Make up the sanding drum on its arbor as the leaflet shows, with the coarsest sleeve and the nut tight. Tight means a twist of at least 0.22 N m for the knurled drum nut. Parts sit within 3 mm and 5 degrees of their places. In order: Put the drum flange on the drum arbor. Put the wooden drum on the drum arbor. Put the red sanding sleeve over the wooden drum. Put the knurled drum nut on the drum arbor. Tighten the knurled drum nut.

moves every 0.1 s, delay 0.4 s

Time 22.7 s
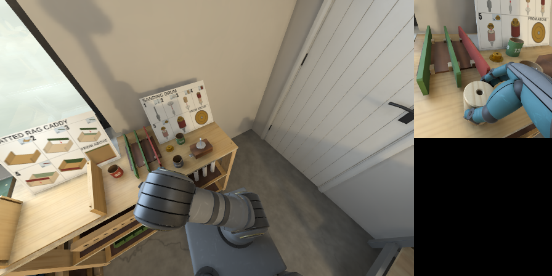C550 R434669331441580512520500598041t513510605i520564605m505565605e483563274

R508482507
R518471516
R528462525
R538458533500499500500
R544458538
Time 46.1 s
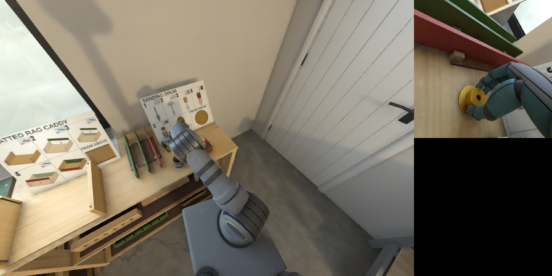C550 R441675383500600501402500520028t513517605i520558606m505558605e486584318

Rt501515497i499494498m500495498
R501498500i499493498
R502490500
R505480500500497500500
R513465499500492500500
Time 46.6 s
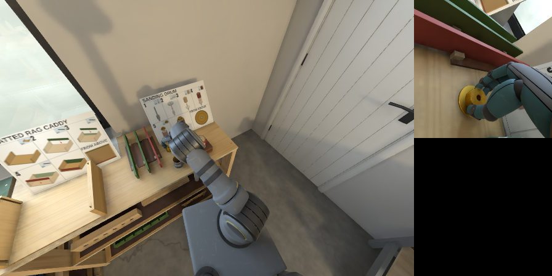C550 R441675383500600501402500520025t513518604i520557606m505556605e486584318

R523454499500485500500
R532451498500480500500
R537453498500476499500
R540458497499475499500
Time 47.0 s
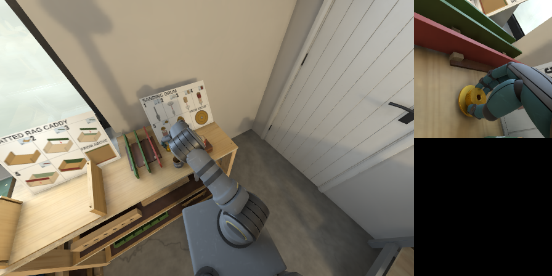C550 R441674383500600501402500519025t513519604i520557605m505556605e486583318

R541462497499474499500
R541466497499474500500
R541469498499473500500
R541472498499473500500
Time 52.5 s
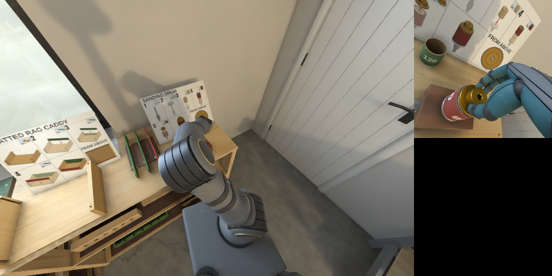C550 R492644380500600499494501600025t513519604i520557605m505557605e492557288

R500500501500500500500t501505499i499497499m500498499
Rt500499500i500501500m500501500
hold
Rt500499500i500502500m500502500
Rt500498500i500502500m500502500
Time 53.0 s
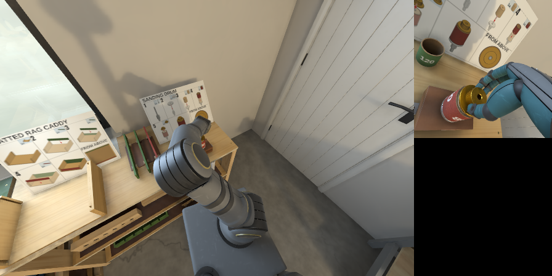C550 R491644380500600500496500600026t513519604i520557605m505557605e490558286

Rt500496500i500504500m500504500
Rt500495500i500506500m500506500
Rt500497500
Rt500499500m500504500
hold
R501501500499486500500
R501500500499466500500
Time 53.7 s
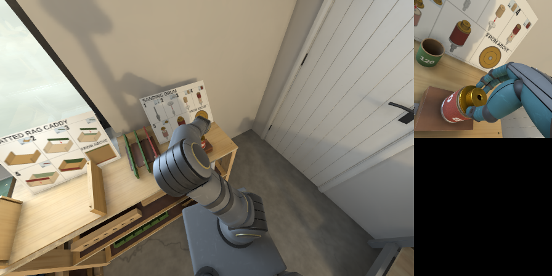C550 R491644380500600500497500600035t513514604i520562605m505562605e490558286

R501497501500449500500
R500493501501439501500
R498492501502435501500
R499493501502434502500
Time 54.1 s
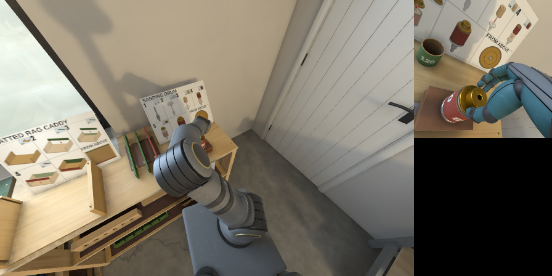C550 R491645380500600499494501600040t513513604i520565605m505566605e491558287

R500496501501434502500
R501498500500434502500
R501500500499433501500
R502501499499433501500
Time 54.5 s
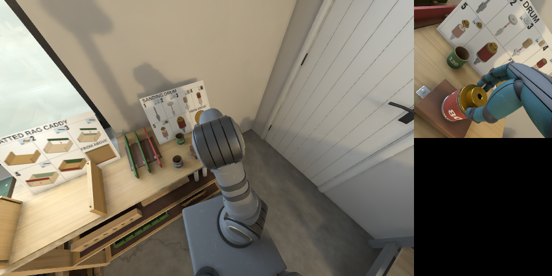C550 R491644380502600498440502580040t513513604i520566605m505566605e507552297

R502502499499434500500
R502502498499434500500
R502502499499434500500
R502502499499435500500t500502500i500499500
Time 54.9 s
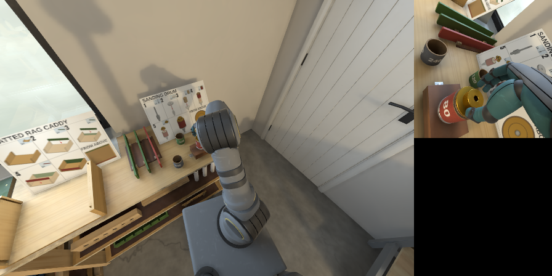C550 R491643380501600501402501521040t513513604i520565605m505566605e507558310

R502502499498450500500t500506500i500495500m500496500
R501501499i500495500
R501500500499488500500t500505500i500494500m500496500
Rt500504500i500494500m500496500
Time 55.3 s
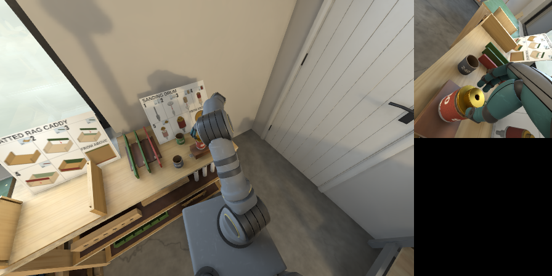C550 R491643380501600501413501450040t513513604i520565605m505566605e506569322

R500500500t500504500i500494500m500496500
Rt500499500i500499500m500496500
Rm500496500
Rt500502499i500497499m500501500
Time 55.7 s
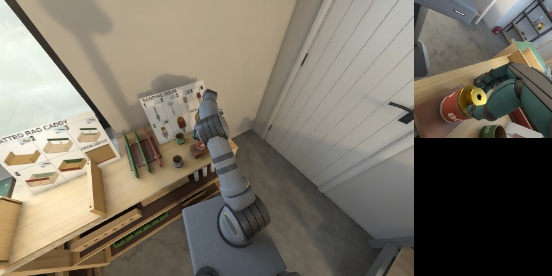C550 R491644379500600499442500418030t513518604i520560605m505562605e506576327

R500500500500501500500t500508499i499495499m500500499
R500500500500517500500t501512498i499493499m500498499
R500500501500539500500m500497499
R500499501500559500500
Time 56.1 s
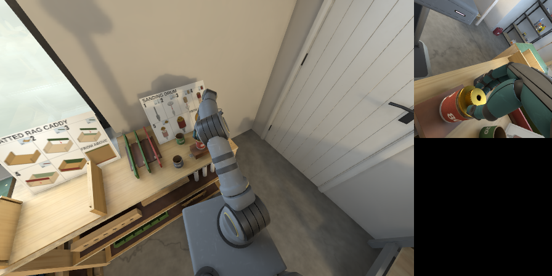C550 R491644379500600499443500418028t513517605i520558606m505558605e505577328

R500499501500570500500
R500499501500575500500i499493498m500497499
R501499501500576500500t502511498m500496499
R501499501500576500500t502513497i499492498
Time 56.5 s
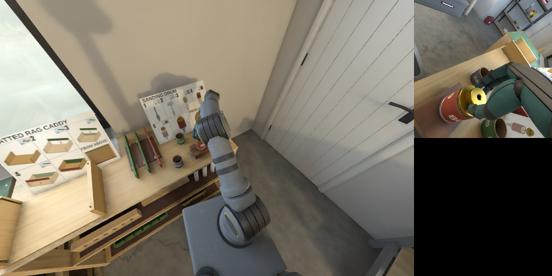C550 R491644379500600500426500433026t512519604i520557606m505558605e506574326

R501499501500576500500
R502499500500576500500
R502499500500576500500i498493498
R502500499500574500500
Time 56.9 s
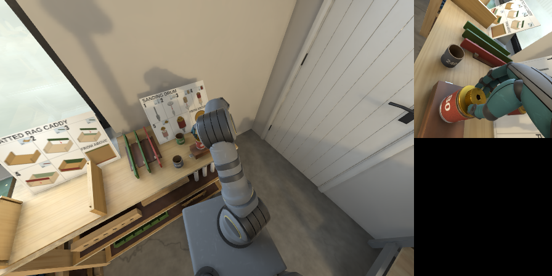C550 R491644380501600500400501507025t512519605i521557606m505557604e507562315

R502502500500571499500e456507459
R500501501502559499500t502507499i499496499m500498500
R499498502503539499500t501500500i500499500m500499500
Rt500498500i501500500m500501500
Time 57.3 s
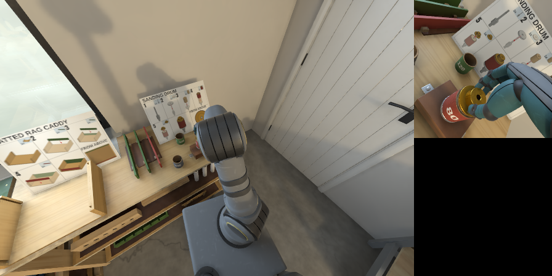C550 R491644380501600498430502571025t512519604i521557606m505557605e508552300

Rt500498500i500501500
Rt500498500i500502500m500502500
Rt500498500i500503500m500503500
Rt501495500i500508500m500506500
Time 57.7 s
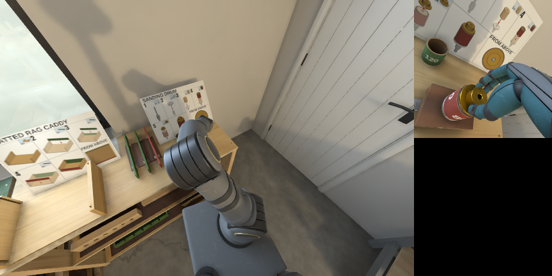C550 R492644380500600498493502600027t511518604i521558606m505559605e495555289

R500500501t501496500i499506500
Rt501498500
hold
R501501501500491500500
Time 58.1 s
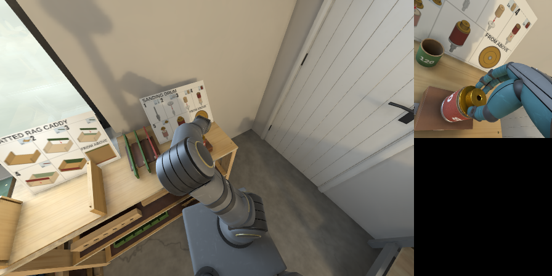C550 R491644380500600499497501600032t511516604i521561606m505561605e491557287

R501501500499474500500
R501499500499456500500
R500495501501443501500
R499493502502437501500
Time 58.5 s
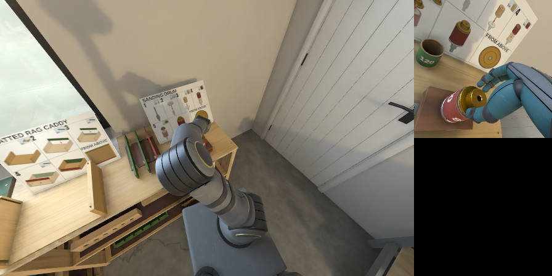C550 R491644380500600499497501600040t512513604i520566606m505565605e491557287

R499493502502434502500m500500501
R499495502501434502500
R500497500500433502500
R501499500500434501500
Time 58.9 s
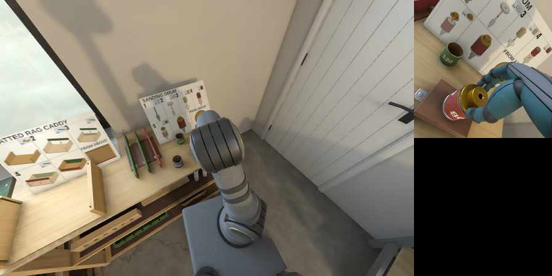C550 R491645379501600497461503592040t512513604i520566606m505565605e505551294

R502501499499434501500
R502502499499434501500
R502503498498434501500
R502503498499434500500
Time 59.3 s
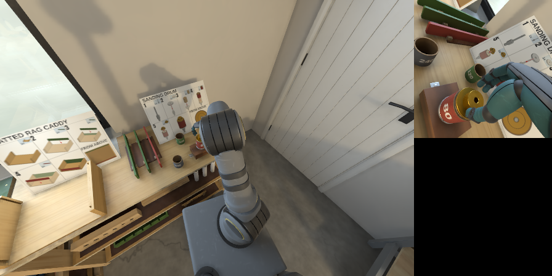C550 R491643380501600500407501536040t512513604i520566606m505566606e509554305

R502503499499434500500
R501502499499442500500t500505500i500495500m500495500
R501501500499462500500i500494500m500494500
Rt500505500i500494500m500494500
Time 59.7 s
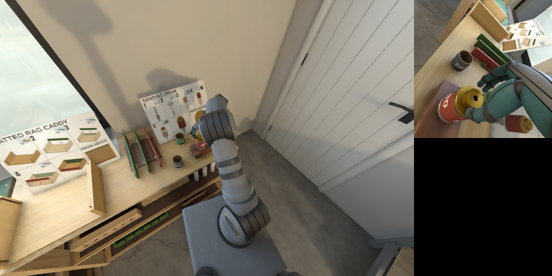C550 R491643380500600500406500465040t512513604i520566606m505565606e508564318

R501500500t500504500i500493500m500494500
R501500500500499500500t500504500i500493500m500494500
Rt500499500i500498500m500494500
Rt500502499i500496499m500499499
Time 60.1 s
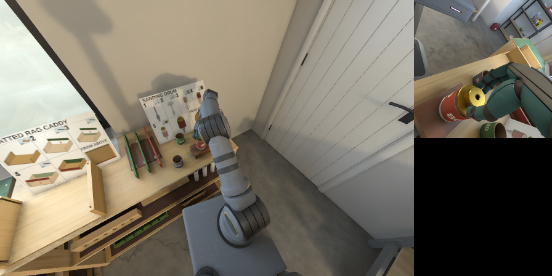C550 R491644379500600500440500420032t512517604i520561606m505561606e507575327

Rt501508498i499495498m500498498
Rt501512498i499494498m500497498
R500500500500509500500
R500500500500530500500m500496499
